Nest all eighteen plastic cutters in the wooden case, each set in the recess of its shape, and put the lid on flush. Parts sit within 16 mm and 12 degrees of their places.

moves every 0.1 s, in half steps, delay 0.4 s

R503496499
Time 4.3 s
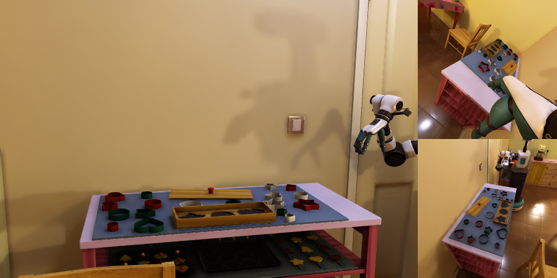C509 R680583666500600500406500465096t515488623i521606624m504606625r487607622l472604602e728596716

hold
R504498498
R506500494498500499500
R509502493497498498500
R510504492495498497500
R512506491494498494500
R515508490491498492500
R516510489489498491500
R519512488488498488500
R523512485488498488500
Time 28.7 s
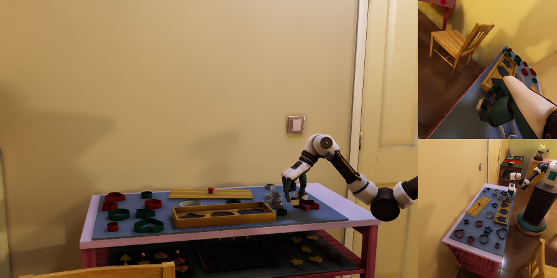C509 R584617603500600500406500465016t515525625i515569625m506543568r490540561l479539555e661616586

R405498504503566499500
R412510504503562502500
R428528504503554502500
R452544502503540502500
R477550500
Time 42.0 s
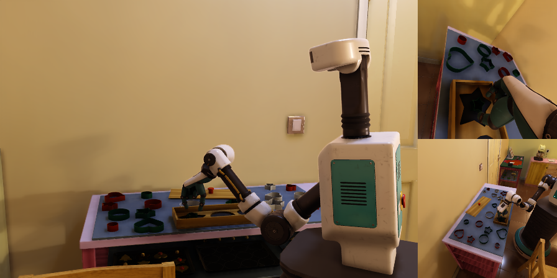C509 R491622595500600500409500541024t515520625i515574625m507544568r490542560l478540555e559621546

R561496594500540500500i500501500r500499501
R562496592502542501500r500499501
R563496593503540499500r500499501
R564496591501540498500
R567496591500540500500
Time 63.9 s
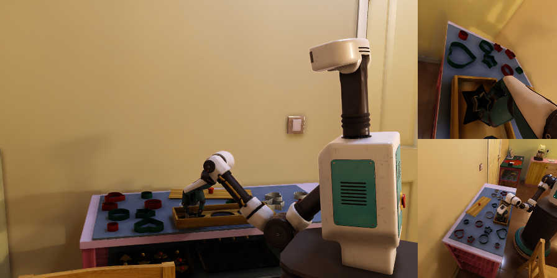C509 R491628595500600499409500542016t516525625i515568626m507544566r490542559l478540554e562624544

R499458497t499491500i500509500m500500505r500499504l501498503
R492442498502500501500t499494500m500500506r500499505
R482438499r500498503l501499503
R455448501t499500500m499500503r500500502
R427464506r500500502
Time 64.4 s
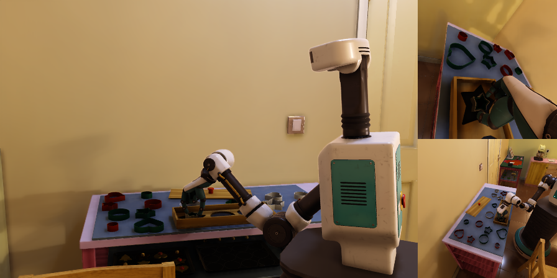C509 R491627595500600499409500542024t517520625i516574626m507544567r490542560l478540554e562623544

R417480507l500500501
R429490507l500500501
R456494504502500501500
R482496499
hold
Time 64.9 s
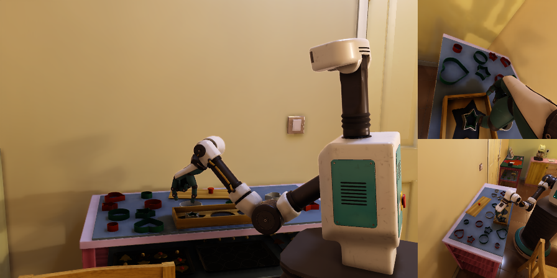C509 R480615596500600500409500542033t515514625i515580626m506544574r490540565l479539559e553614547

R502498497
hold
hold
hold
B502499507
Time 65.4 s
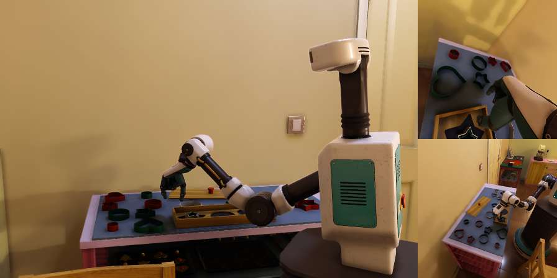C509 R472614597500600500409500542033t515514625i515580626m506544574r490540566l479539559e548607547

B506496522
B512493540
B516490554
B519489561
B518490558
B514492547
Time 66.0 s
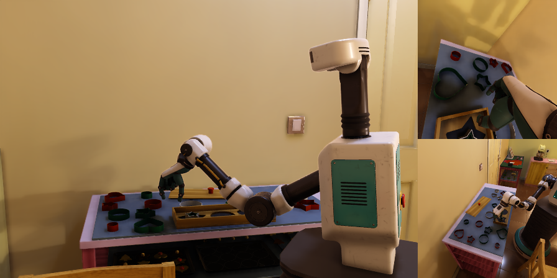C509 R469614595500600501408499539033t515514625i515580626m506544574r490540566l479539559e545608547

B509494531
B504498513
hold
hold
hold
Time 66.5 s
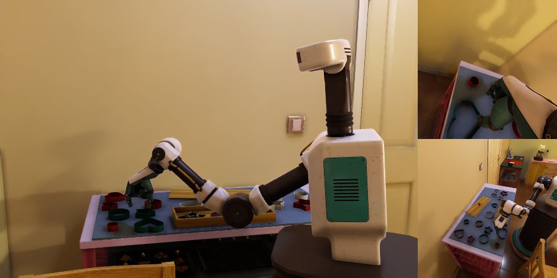C509 R445615578500600500402500522033t515514625i515580626m506544574r490540566l479539559e528607544

hold
hold
hold
hold
R477496496500492500500
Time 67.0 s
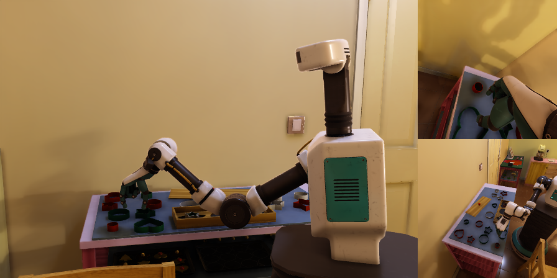C509 R441614573500600501402500518033t515514625i515580626m506544574r490540566l479539559e526608543

R450500494500482500500
R426508491500472500500
R418518489500468500500
R432530490500474500500
R459542494501484503500
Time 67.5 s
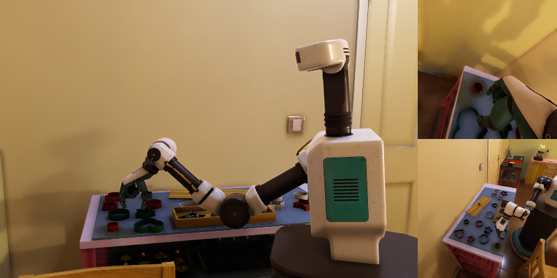C509 R441614573500600500402500518033t515514625i515580626m506544574r490540566l479539559e525607543

R486536496501492503500
R497518498
hold
hold
R502504497
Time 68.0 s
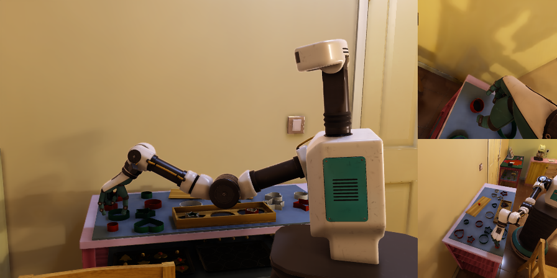C509 R424619572501600500400501497033t515514625i515580626m506544574r490540566l479539559e519593547

R501512498
R501520498
R501524498
R502524497
R502516497
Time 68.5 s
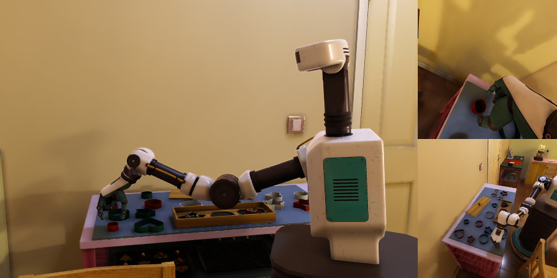C509 R423623572500600500400500495033t515514625i515580626m506544574r490540566l479539559e519594548

hold
R502500497
hold
hold
hold
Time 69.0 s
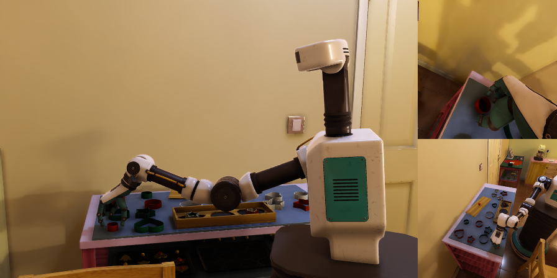C509 R422629572500600500400500495033t515514625i515580626m506544574r490540566l479539559e520595548

Rt500506500i500494500
Rt500512500i500488500
Rt500508500i500491500
Rt500505499i500495499m500500499r500500499l500500499
Rt500505499i500495499m500500497r500500497l500500498
Rt500507499i500494499l501500497
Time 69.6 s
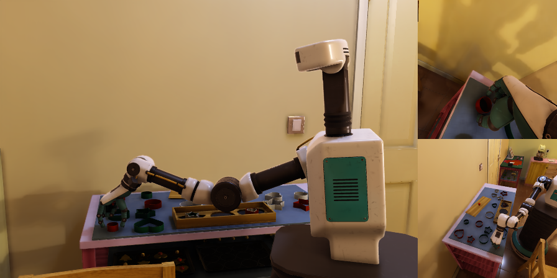C509 R422630572500600500400500495031t515515625i515579626m506544574r490540566l479539559e520596547

R503492499m500500497r500500497
R503472499m500500497r500500497l501501498
R503450499i501494499m500500497r500500497l500501498
R506434501500498500500m500500497
R514434511500494500500
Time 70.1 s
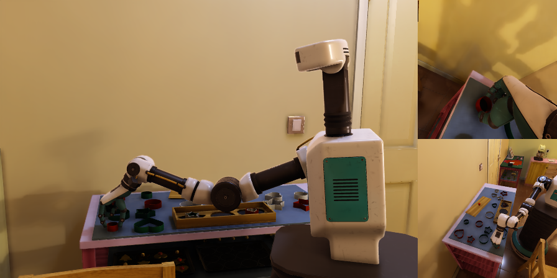C509 R422630572500600500400500495020t515522624i515571625m506544572r490540564l479539558e520596547

R536446537500482500500r500501499l500501499
R557464564500472500500
R574480583498466499500
R581492587498464499500
R583496588500464500500
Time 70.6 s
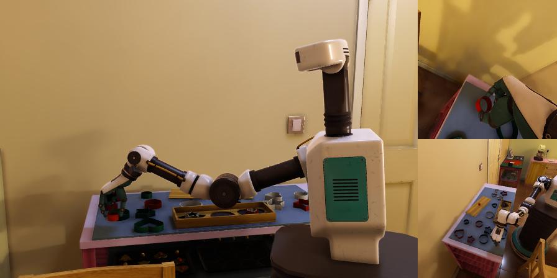C509 R423621572500600500400500494020t515523625i515571626m506544568r490540560l479540555e519593549

R583498584500464500500
R589496578500464500500
R594496569498464499500
R602496556498464499500
R609496544500464500500
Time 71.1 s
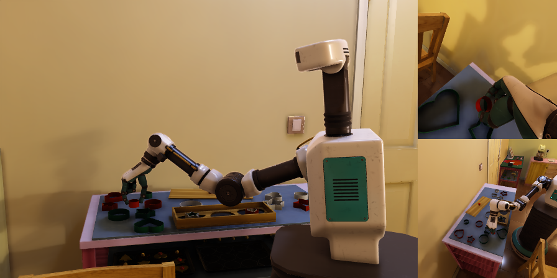C509 R438615590500600500405500470020t515523625i515571626m506544567r490541560l479541554e526597566

R615498526501464498500
R618498512501464498500
R618498493498464499500
R618498481498464499500
R617498471498464499500
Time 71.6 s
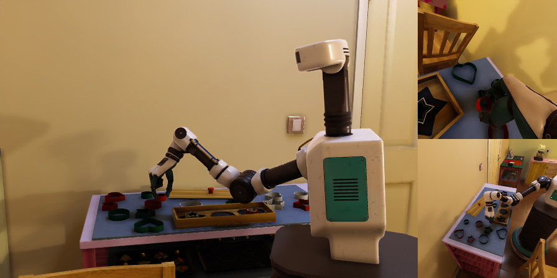C509 R460615607499600500418499442020t515523625i515571626m506544567r490541560l479541554e540601585

R616496464498464499500
R616498461498466499500
R611502461498466499500
R594520467497470498500
R572536473497476498500
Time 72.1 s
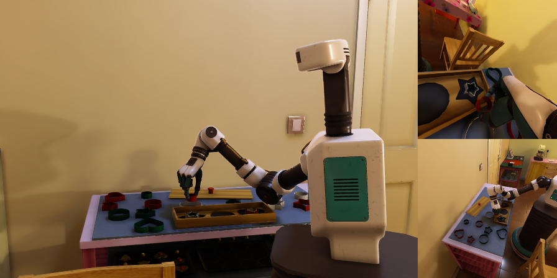C509 R492615608499600501442500418020t515523625i515571626m506544567r490541560l479541554e566605601

R540550484498486499500
R517548491
R502532497
hold
hold
